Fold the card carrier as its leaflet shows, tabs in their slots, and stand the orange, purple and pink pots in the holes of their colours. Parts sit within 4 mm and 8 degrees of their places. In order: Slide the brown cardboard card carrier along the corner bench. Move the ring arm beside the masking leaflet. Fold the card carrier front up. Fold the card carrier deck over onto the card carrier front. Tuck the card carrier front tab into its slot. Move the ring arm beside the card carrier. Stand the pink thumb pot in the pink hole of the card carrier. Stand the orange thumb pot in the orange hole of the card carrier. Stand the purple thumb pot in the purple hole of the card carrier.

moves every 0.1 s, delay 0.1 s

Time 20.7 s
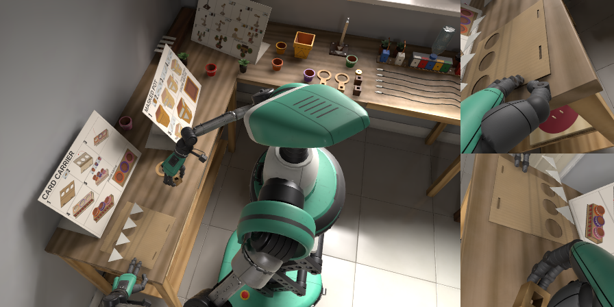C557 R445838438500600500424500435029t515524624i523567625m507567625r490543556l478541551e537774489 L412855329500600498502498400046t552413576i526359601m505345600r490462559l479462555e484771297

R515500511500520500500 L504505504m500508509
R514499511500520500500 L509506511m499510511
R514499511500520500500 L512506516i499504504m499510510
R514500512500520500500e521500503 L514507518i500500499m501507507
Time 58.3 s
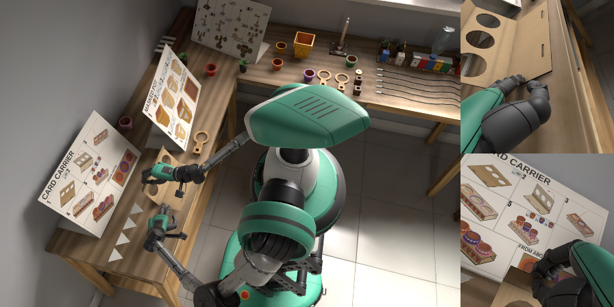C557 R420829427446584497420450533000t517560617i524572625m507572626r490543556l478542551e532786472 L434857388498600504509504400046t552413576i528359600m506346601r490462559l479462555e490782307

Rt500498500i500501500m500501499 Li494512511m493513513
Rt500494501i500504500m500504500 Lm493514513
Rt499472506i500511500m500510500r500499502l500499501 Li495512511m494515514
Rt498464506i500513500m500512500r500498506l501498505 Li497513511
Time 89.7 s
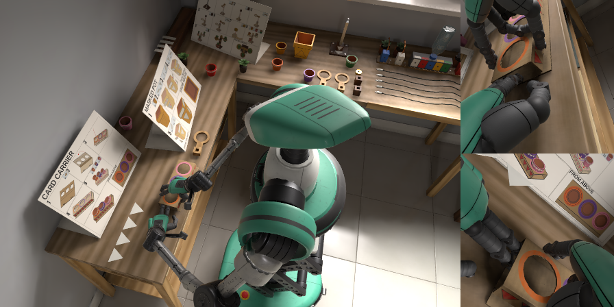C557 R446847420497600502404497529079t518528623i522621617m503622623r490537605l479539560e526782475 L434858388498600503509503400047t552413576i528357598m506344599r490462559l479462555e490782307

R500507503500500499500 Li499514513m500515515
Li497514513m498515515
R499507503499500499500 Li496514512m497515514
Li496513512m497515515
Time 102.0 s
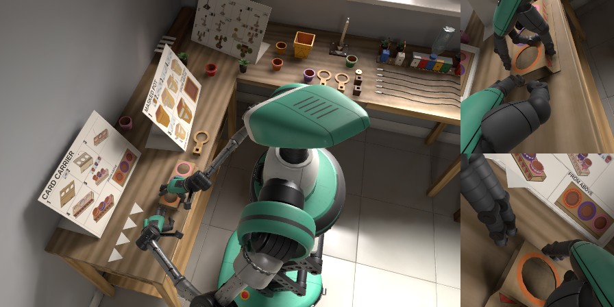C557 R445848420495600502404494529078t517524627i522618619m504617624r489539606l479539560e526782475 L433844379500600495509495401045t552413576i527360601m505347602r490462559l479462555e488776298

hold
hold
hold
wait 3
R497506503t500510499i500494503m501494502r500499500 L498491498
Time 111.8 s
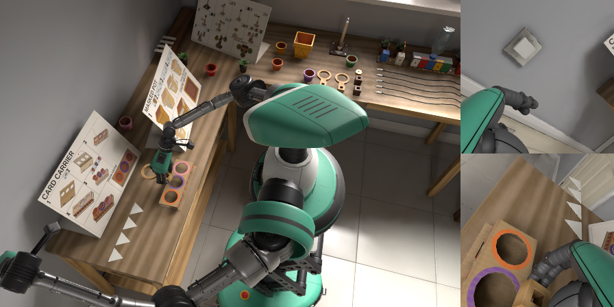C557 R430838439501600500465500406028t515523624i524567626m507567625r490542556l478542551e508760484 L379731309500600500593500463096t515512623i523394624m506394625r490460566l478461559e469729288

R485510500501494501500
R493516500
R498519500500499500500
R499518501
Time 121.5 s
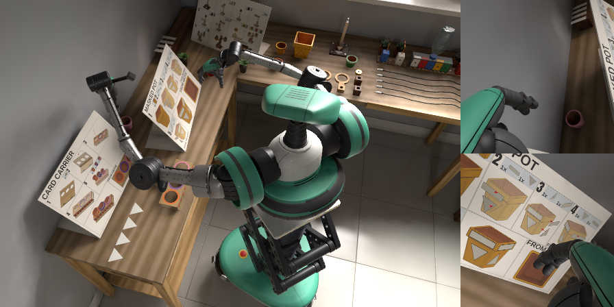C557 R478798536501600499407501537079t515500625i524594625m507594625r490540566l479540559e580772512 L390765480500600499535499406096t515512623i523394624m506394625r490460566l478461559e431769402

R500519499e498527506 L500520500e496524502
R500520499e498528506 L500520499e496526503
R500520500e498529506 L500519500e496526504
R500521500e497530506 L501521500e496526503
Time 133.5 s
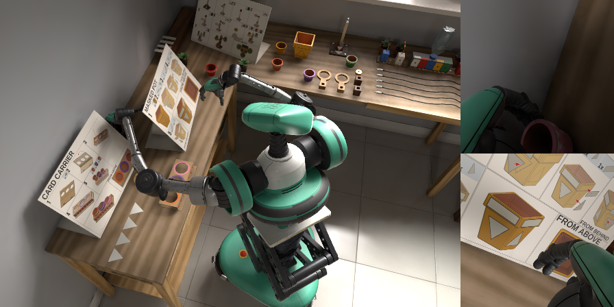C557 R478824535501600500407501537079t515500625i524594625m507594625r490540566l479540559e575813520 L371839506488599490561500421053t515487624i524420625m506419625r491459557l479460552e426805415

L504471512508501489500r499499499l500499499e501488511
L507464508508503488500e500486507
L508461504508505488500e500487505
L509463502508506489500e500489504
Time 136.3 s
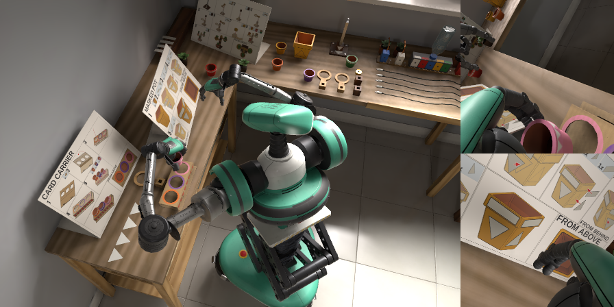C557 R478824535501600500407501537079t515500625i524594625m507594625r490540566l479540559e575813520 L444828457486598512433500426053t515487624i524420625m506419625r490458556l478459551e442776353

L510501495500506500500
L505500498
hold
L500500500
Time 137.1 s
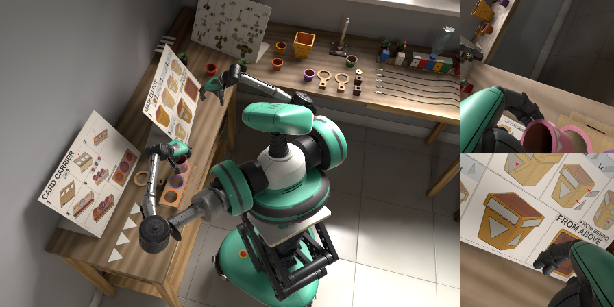C557 R478824535501600500407501537079t515500625i524594625m507594625r490540566l479540559e575813520 L446831456487598513429500429053t515487624i524420625m506419625r490458556l478459551e442775352

L499521499
L500519499
L501516500
L501513500
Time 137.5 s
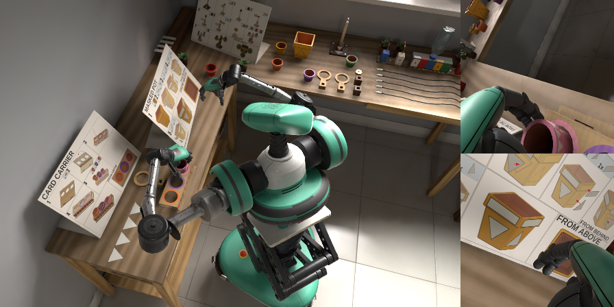C557 R478824535501600500407501537079t515500625i524594625m507594625r490540566l479540559e575813520 L446839456487598513429500430053t516487625i524420625m506419625r490457556l478458551e441776353

L500510500
L500506500
hold
L500502499
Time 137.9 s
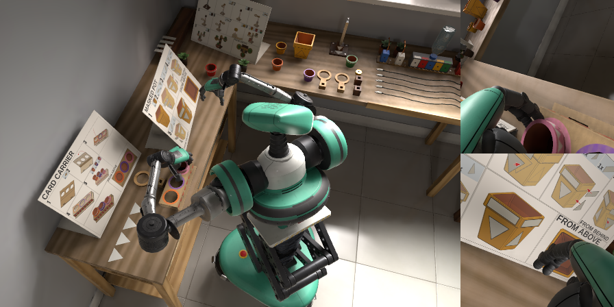C557 R478824535501600500407501537079t515500625i524594625m507594625r490540566l479540559e576813520 L446842456487598513429500430053t516487625i523420625m506419625r490457556l478458551e441776354

hold
Lt500484498m500507499
L500500500
hold
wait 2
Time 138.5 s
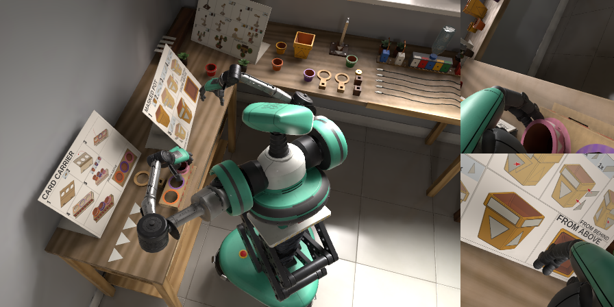C557 R478824535501600500407501537079t515500625i524594625m507594625r490540566l479540559e575813520 L446842456487598513429500430053t515487625i524420625m506419625r490457556l478458551e441776354

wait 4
Lt500489499i500505500m500505499
Lt500497500i500502500m500502500
Lt500501500i500499500m500499500
L500500500t500501500i500498500m500499500
Lt500501500i500498500m500498500
Lt500502500i500497500m500497500
Lt500506500i500493500m500494500r500501502l500501501
Lt500509500i500487500m500491500r500501504l500501503
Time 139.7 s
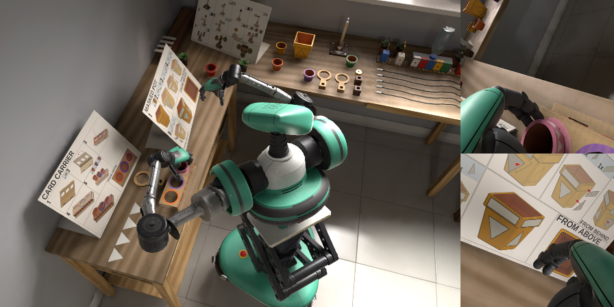C557 R478824535501600500407501537079t515500625i524594625m507594625r490540566l479540559e575813520 L446842456487598513429500430062t515491625i524416625m506414625r490458556l478459551e441776354

Li500488500r500502507l500501503
Li500492500r500501506l501501505
L500498500i500501500m500499500r500500504
L500493500r500500502l500500503
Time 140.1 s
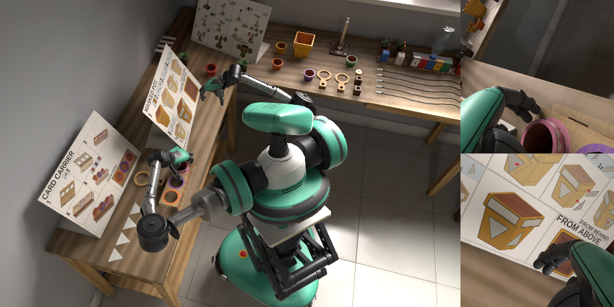C557 R478824535501600500407501537079t515500625i524594625m507594625r490540566l479540559e575813520 L446842456487598513428500430078t515499625i524404625m506407625r490459563l479460557e441776354

L500486500i500503500r500500502l500500502
L501475500
L502467502500499500500i500501500r500500502
L504469508499497499500l500500501
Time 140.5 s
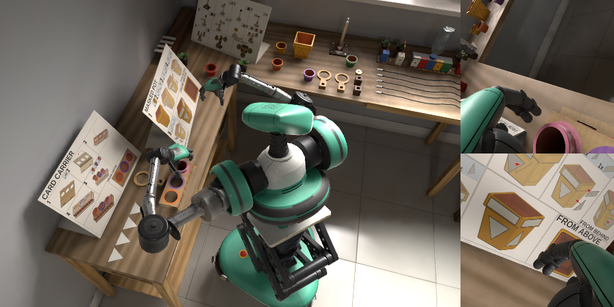C557 R478824535501600500407501537079t515500625i524594625m507594625r490540566l479540559e575813520 L446832456487598513429500430077t515499625i524407625m506407625r490459566l478460558e442775353

L508476517499494498500
L514485530498490497500
L519490541498487496500
L523491548498485495500
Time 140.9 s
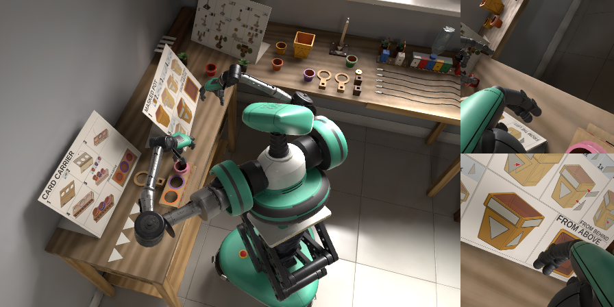C557 R478824535501600500407501537079t515500625i524594625m507594625r490540566l479540559e576813520 L451825467489599509439500421076t515499625i524408625m506407625r490459566l478460559e433783363

L524491550498484495500
L524490551498484496500
L524490551498484496500e491535574
L524491549498484496500
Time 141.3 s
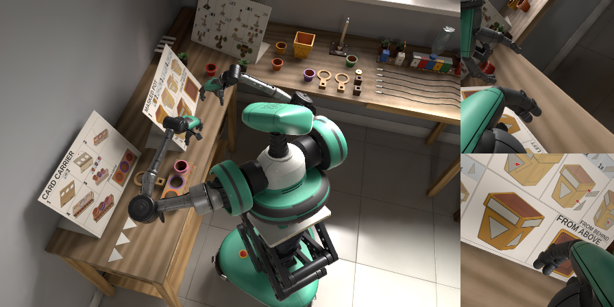C557 R478824535501600500407501537079t515500625i524594625m507594625r490540566l479540559e575813520 L461821488495600503458501409076t515499625i524408625m506407625r490459566l478460559e424802392

L523492544498486497500
L518495534499489498500
L511497523499493499500
L505498510500496499500
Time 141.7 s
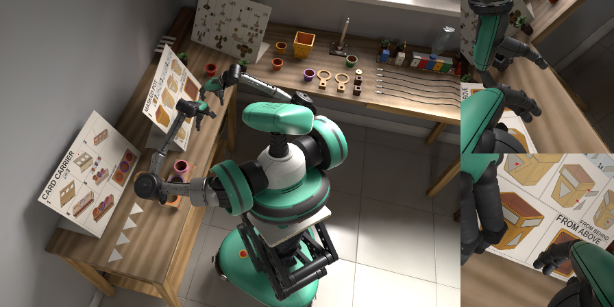C557 R478824536501600500407501537079t515500625i524594625m507594625r490540566l479540559e576813520 L468819503499600499474499404076t515499625i524408625m506407625r490459566l478460559e426805413

L502499503
hold
hold
hold
hold
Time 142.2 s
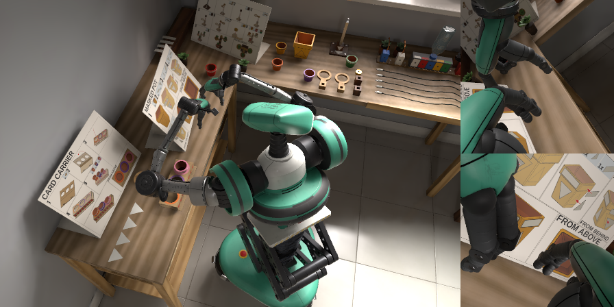C557 R478824536501600500407501537079t515500625i524594625m507594625r490540566l479540559e576813520 L469819504500600500475500403076t515499625i524408625m506407625r490459566l478460559e426806413

L499500499
hold
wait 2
B502497496
B506490485
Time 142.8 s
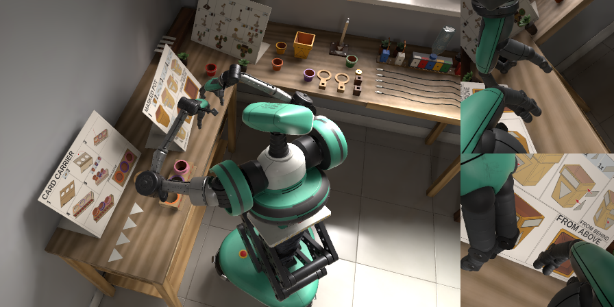C557 R479824536501600500407501537079t515500625i524594625m507594625r490540566l479540559e576813521 L469819504500600500475500403076t515499625i524408625m506407625r490459566l478460559e426806414

B512480471
B517470457
L503500503 B522462445
B525455436
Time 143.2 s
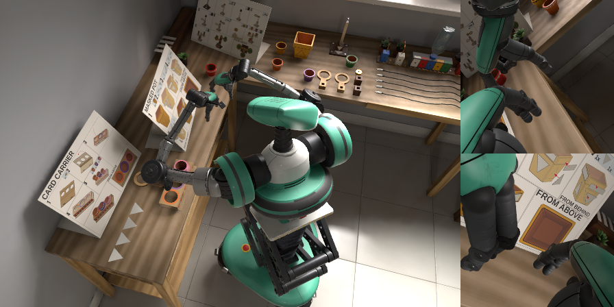C557 R497824552501600500411501546079t515500625i524594625m507594625r490540566l479540559e597813529 L484819522500600500466500406076t515499625i524408625m506407625r490459566l478460559e435806440

B527450429
B528447425
B529447424
B528449427
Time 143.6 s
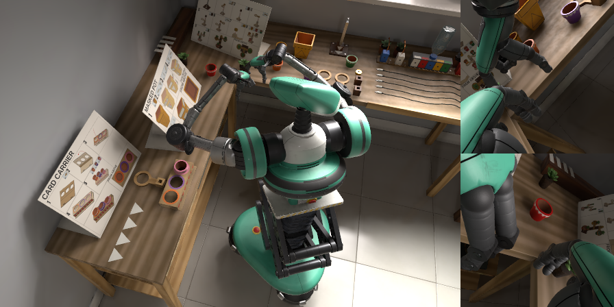C557 R543824581501600500423501563079t515500625i524594625m507594625r490540566l479540559e636813538 L524819554500600500447500415076t515499625i524408625m506407625r490459566l478460559e460806486

B525454434
B522461443
B518469454
B513478468
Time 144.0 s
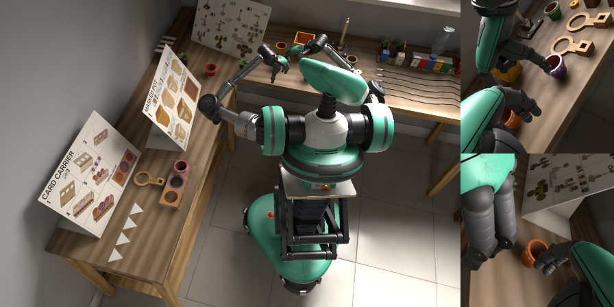C557 R591824599500600500437500577079t515500625i524594625m507594625r490540566l479540559e668813538 L567819576499600500431499427076t515499625i524408625m506407625r490459566l478460559e486806517

B507488483
hold
hold
hold
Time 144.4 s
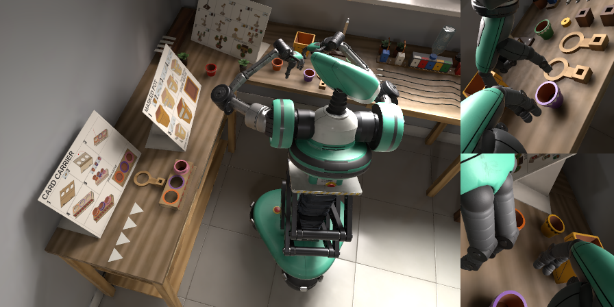C557 R598824601500600500439501579079t515500625i524594625m507594625r490540566l479540559e674813538 L574819579499600500429499430076t515499625i524408625m506407625r490459566l478460559e491806522

hold
L501500502t500501500i500499500m500499500
L497501510500498500500i500498500
L492503522500496500500
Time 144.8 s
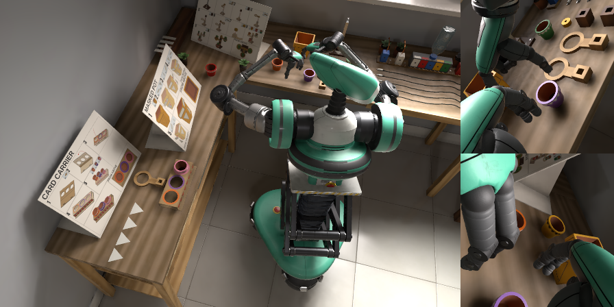C557 R598824601501600500439501579079t515500625i524594625m507594625r490540566l479540559e674813538 L573819580500600500430500429078t515500625i524407625m506407625r490459566l478460559e491806522

L489507536500493500500
L487509546500491500500
L485509551500491500500
L484509553501490500500
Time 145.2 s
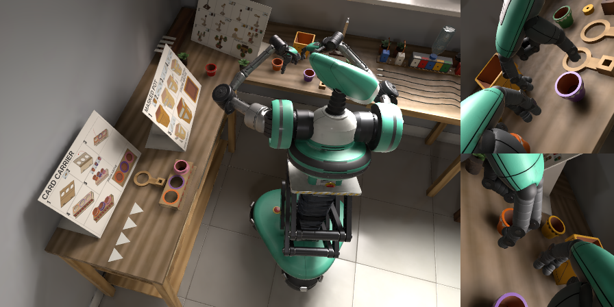C557 R598824601501600500439501579079t515500625i524594625m507594625r490540566l479540559e674813538 L568822595500600499437499422079t515500625i524406625m506407625r490459566l478460559e496807527

L484509552501490500500
L485509548501491500500
L488506537501493500500
L492504525501495500500
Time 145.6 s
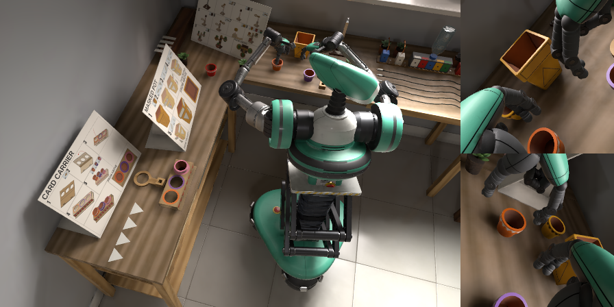C557 R598824601501600500439501579079t515500625i524594625m507594625r490540566l479540559e674813538 L561826616500600499448499415079t515500625i524406625m506407625r490459566l478460559e503807533

L496501513
hold
L500499500
hold
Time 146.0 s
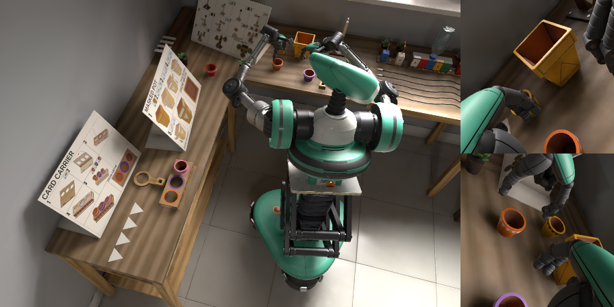C557 R598824601501600500439501579079t515500625i524594625m507594625r490540566l479540559e674813538 L560826621500600499450499413079t515500625i524406625m506407625r490459566l478460559e504806534

R500501500 L500501500e497498499
R503511499 L501509500e497501498
R505522499 L501519500
R507530499500500501500 L502527501
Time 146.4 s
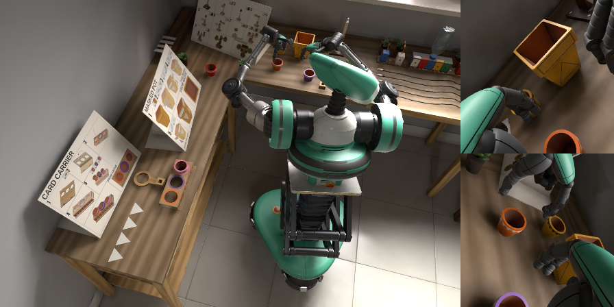C557 R599827601501600500439501579079t515500625i524594625m507594625r490540566l479540559e675816537 L560829621500600499450500413079t515500625i524406625m506407625r490459566l478460559e504807533

R507533500 L502530501
R504530500 L501527500
R501523499 L500520500
R499513499 L500510500
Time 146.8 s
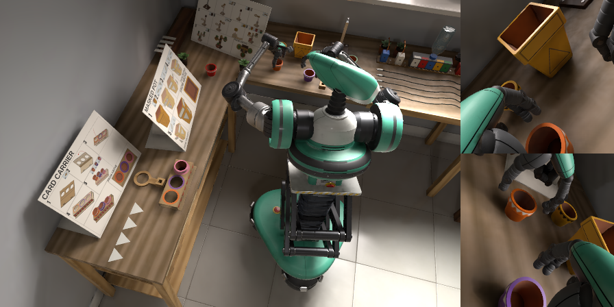C557 R601840601500600499439500579079t515500625i524594625m507594625r490540566l479540559e678822533 L560840621500600499450500413079t515500625i524406625m506407625r490459566l478460559e504812532

R500504499
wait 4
R500499500
hold
R500499500
hold
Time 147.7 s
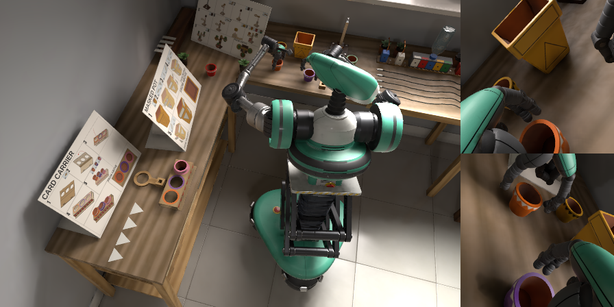C557 R601842601500600500439500579079t515500625i524594625m507594625r490540566l479540559e678822533 L560842621500600500450500413078t515500625i524406625m506407625r490459566l478460559e504812531

hold
Rt500505500i500494500m500494500 Lt500496500i500506500m500505500
Rt500510500i500488500m500488500 Lt500490500i500512500m500511500
Rt500511500i500487500m500488500 Lt500489500i500513500m500512500
Rt500510500i500495500m500490500 Lt500490500i500506500m500510500
Rt500503500i500495500m500495500 Lt500498500i500505500
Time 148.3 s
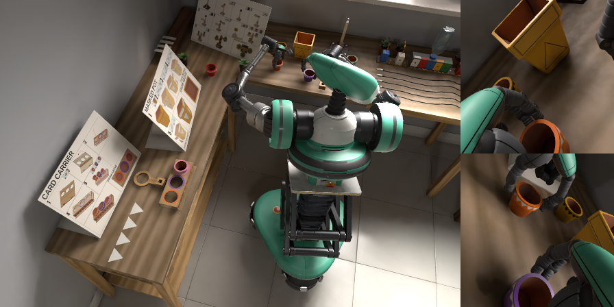C557 R601842601500600500439500579056t515511625i524581625m507581625r490540566l479540559e678822533 L560842621500600500450500413056t515489625i524419625m506419626r490459566l478460559e504812531

Rt500498500i500499500m499500500 Lt500501500i500501500m500501500
Rt500504500i500497500m499498500r500500499 Lt500496500i500503500m500503499r500500499
Rt500511499i500496500m500496499r500500497l500500497 Lt501488499i500505500m500505499r500500497l501500498
Rt500514499i499493500m500493499l501500497 Lt501485498i499506499m500506498
Rr500500497 Lt501487499r500500497l501499497
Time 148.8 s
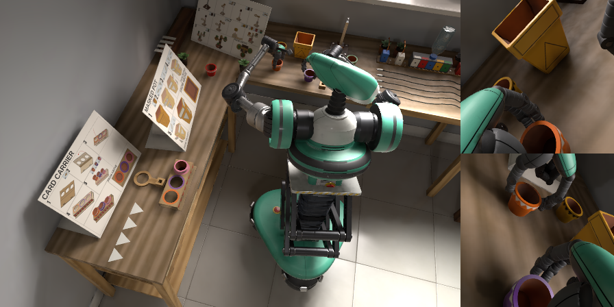C557 R601842601500600500439500579053t515512625i524580625m506580625r490540564l478540558e678822533 L560842621500600499450500413053t515488625i524421625m506420625r490459564l479460558e504812531

Rt501514498i499491499m500491498r500500497l501501498 Lt500485498i499509499m500509498r500500497
Rt501515498l500500498 Lr500500497l500500498
Rr500500497l500500498 Lr500500497l500500498
Rl500500498
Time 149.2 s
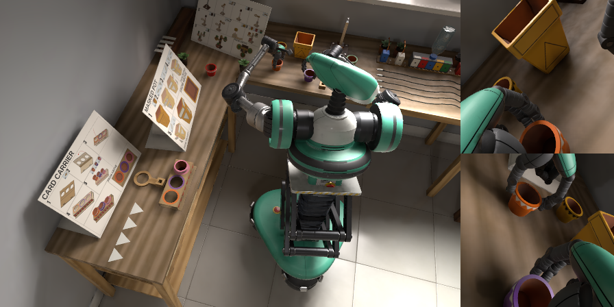C557 R601842601500600500439500579052t516512624i524578626m506579625r491540561l479540555e678822533 L560842621500600499450500413052t515488624i524422625m506421625r490460561l479460555e504812531

Rm500492499r500501497l500501498 Li499507499r500499497l500499498
R500494500 L500494500
R500484499r499501498l500501498 L500484499
R495477498 L498477496m500508499r500499498l500499498
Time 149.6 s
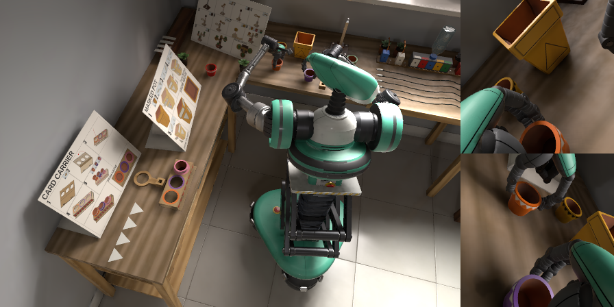C557 R601838601500600500439500579052t516512624i524578626m506579625r490541557l478541552e678821533 L560838621500600500450500413052t515488624i524422625m506421625r490459558l478459553e504811532

R486478496500499500500 L494476490
R474482494500498500500r500502499l500501499 L487476481
R461484491501497500500 L480475472500501500500r499499499
R454484489501497500500 L475475466e470489477
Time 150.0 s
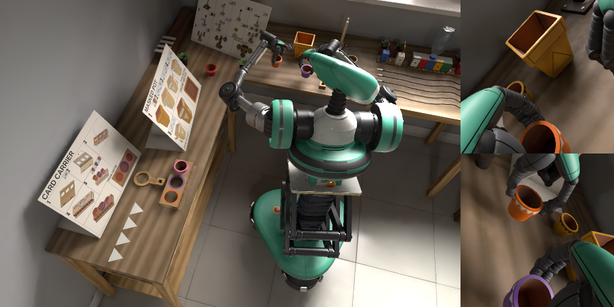C557 R591832598500600500437500578052t516512624i524578626m506579625r490543556l478542551e671818537 L556830614500600500450500413052t515488624i524422625m506421625r490458556l478458551e497808528

R451483489500497500500 L473473463500502500500
R458486490500498500500 L474473462
R469490492500498500500e478489506 L475475464
R482494496 L479479470499501500500
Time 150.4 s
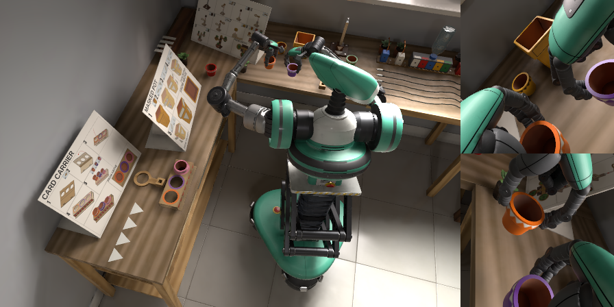C557 R572826594500600500434500575052t516512624i524578626m506579625r490543556l478542551e658813541 L544818597500600501449501414052t515488624i524422625m506421625r490457556l478458551e485803516

R492497498 L485484478
L492491486499501500500
R501499500 L497496494
hold
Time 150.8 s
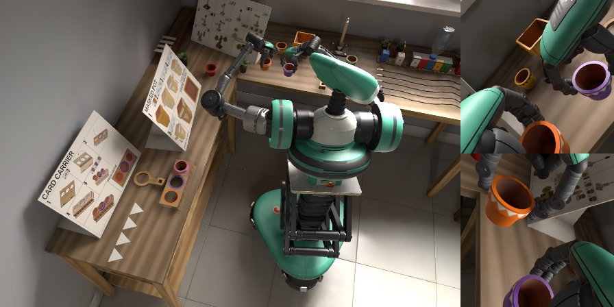C557 R571825593500600500434500575052t516512624i524578626m506579625r490543556l478542551e656812541 L541814592500600501448500415052t515488624i524422625m506421625r490457556l478458551e481801511

hold
hold
B500500501
B499501507
B497503516
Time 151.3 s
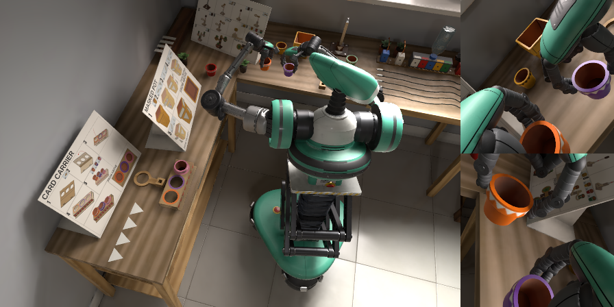C557 R571825593500600500434500575052t516512624i524578626m506579625r490543556l478542551e656812541 L540814592500600500448500415052t515488624i524422625m506421625r490457556l478458551e481801510

B496505525
B494506533
B493508541
B492509549
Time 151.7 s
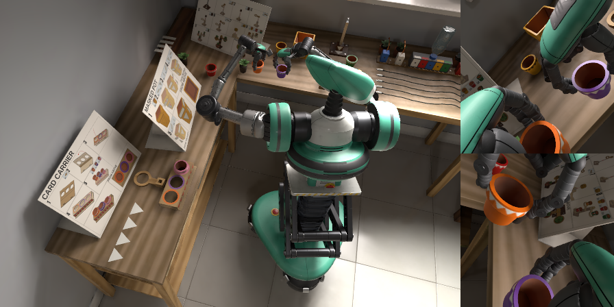C557 R557826589500600499428500569052t516512624i524578626m506579625r490543556l478542551e644812544 L527815585500600500455500411052t515488624i524422625m506421625r490457556l478458551e473801496

B491510556
B489511563
B488512568
R500499499501500500500 B487513573
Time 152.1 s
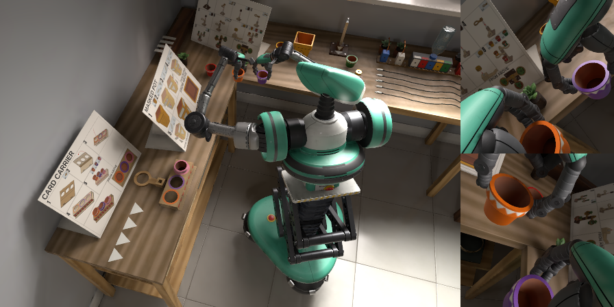C557 R529826576500600499417500556052t516512624i524578626m506579625r490543556l478542551e622812546 L500815567500600500471500404052t515488624i524422625m506421625r490457556l478458551e462801469

B486514577
R500499499 B486514581
B485514583
B485515585
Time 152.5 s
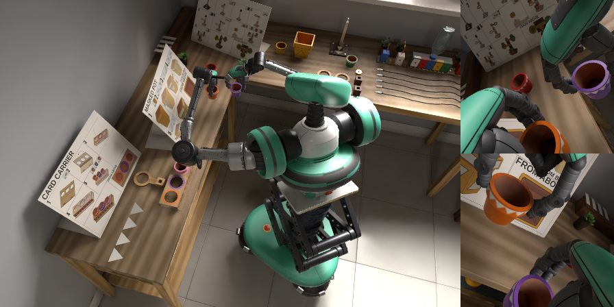C557 R496825550500600500407500536052t516512624i524578626m506579625r490543556l478542551e593812543 L470814535500600500493500400052t515488624i524422625m506421625r490457556l478458551e455801430

Lt502485498 B485515585
B485515585
B485515584
B486514581
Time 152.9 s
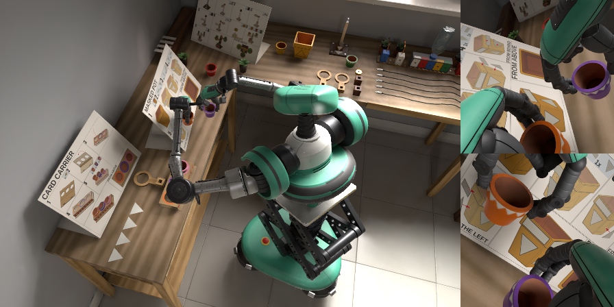C557 R468826515500600500401500512052t516512624i524578626m506579625r490543556l478542551e563812532 L446815494500600500518500402052t515488624i524422625m506421625r490457556l478458551e458801389

R501499500 B486513578
B487513574
B488513570
B489511564
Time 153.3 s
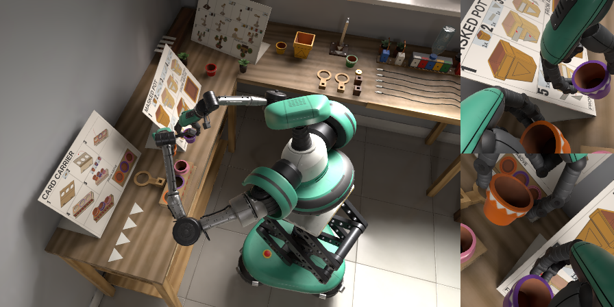C557 R451825479500600500401500489052t516512624i524578626m506579625r490543556l478542551e540812517 L435814453500600500540500408052t516488624i524422625m506421625r490457556l478458551e469801354

B490510557
B491509550
B493508543
B494506536
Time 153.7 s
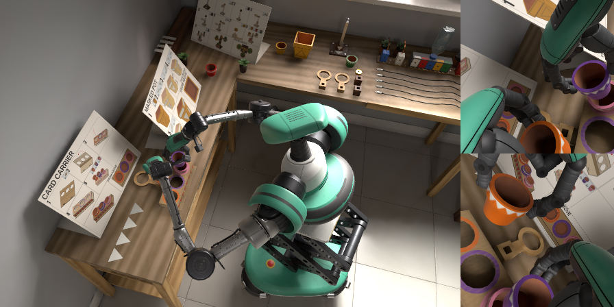C557 R444825450500600500404500473052t516512624i524578626m506579625r490543556l478542551e527812503 L432814422500600500554500416052t516488624i524422625m506421625r490457556l478458551e481801332

B496505527
B497504518
Lt500484498i500507499 B498502510
hold
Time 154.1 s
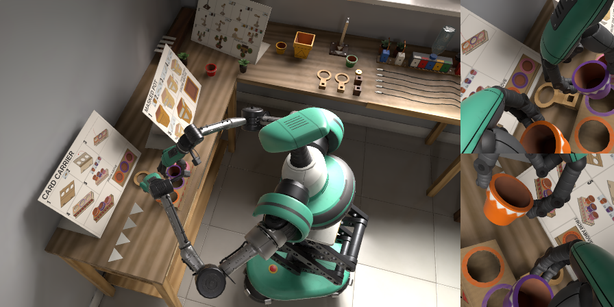C557 R442825437500600500406500466052t516512624i524578626m506579625r490543556l478542551e522812497 L432814408500600500560500420052t516488624i524422625m506421625r490457556l478458551e486801323

hold
hold
hold
hold
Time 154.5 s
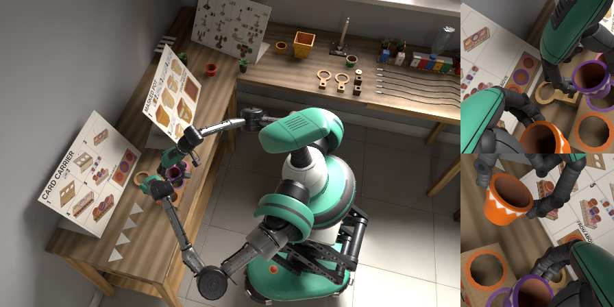C557 R442825437500600500406500466052t516512624i524578626m506579625r490543556l478542551e522812497 L432814408500600500560500420052t515488624i524422625m507421625r490457556l478458551e487801323

hold
R501501500
R501509500
R500519501500501500500
